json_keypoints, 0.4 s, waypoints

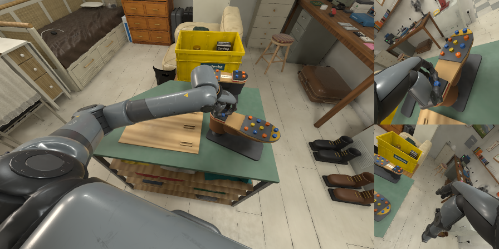R 506 -335 1281, 0 0 -100, 100 0 0, 96, tips 17 -13 122, 29 106 123, 6 107 125, -18 107 121. L 548 31 909, 0 0 -100, -74 68 0, 4, tips 17 -31 107, 25 -57 109, 6 -44 65, -13 -42 58. Base. Head 21 53. Camera 120 27 1368, 57 22 -79, 36 -93 0
{"right": {"points": [505.6, -335.1, 1401.2, 447.6, -335.1, 1281.2, 563.6, -335.2, 1281.2], "thumb": [16.8, -12.7, 121.9], "index": [29.1, 106.0, 123.5], "middle": [5.6, 107.0, 124.6], "ring": [-18.0, 106.8, 121.1]}, "left": {"points": [547.3, 31.3, 1029.3, 539.0, 39.5, 909.2, 556.5, 23.4, 909.3], "thumb": [17.4, -30.6, 107.2], "index": [24.9, -57.5, 108.9], "middle": [5.6, -44.2, 65.3], "ring": [-13.4, -41.8, 58.1]}, "base": [0.0, 0.0, 0.000], "head": [0.369, 0.918]}

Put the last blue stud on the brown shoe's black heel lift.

{"right": {"points": [505.5, -335.3, 1401.1, 447.5, -335.3, 1281.1, 563.5, -335.4, 1281.1]}, "left": {"points": [547.3, 31.3, 1029.3, 537.1, 41.2, 909.3, 558.4, 21.7, 909.4], "thumb": [16.6, -27.6, 107.2], "index": [24.9, -60.0, 108.9], "middle": [5.6, -44.2, 65.6], "ring": [-13.2, -41.1, 58.8]}}
